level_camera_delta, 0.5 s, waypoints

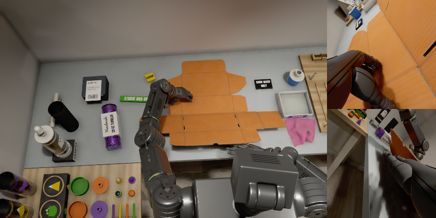R 299 1279 341, -26 96 10, -91 -28 31, 24, tips 47 87 62, 22 121 81, 4 127 89, -14 122 81, -36 107 64. L 28 1319 646, 0 100 1, -98 0 -20, 81, tips 13 10 103, 17 -89 104, 4 -90 105, -11 -90 102, -24 -88 86. Base. Camera 2113, -4 91 42, 100 5 0

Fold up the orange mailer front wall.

R463547496500505501501t501500500m500503496r500500500l502497507 L500515499497499506500t500500500i501500500m495490500 B500500500
